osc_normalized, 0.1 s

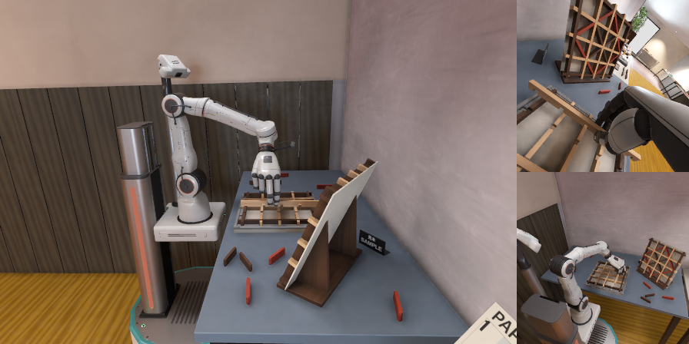R 437 -197 103, -1 -4 -100, 2 -100 4, 4, tips 22 55 176, 34 81 178, 9 80 178, -14 58 81, -31 59 73. Base. Camera 428 -1278 554, -4 96 -29, 100 3 -3

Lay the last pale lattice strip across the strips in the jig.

[-0.011, 0.027, -0.061, 0.000, 0.000, 0.000, 1.00, 0.000, 0.000, 0.000, 0.000, 0.000, 0.000, 0.000, 0.000, 0.000, 0.000, 0.000, 0.000, 0.000, 0.000, 0.000, 0.000, 0.000, 0.000]
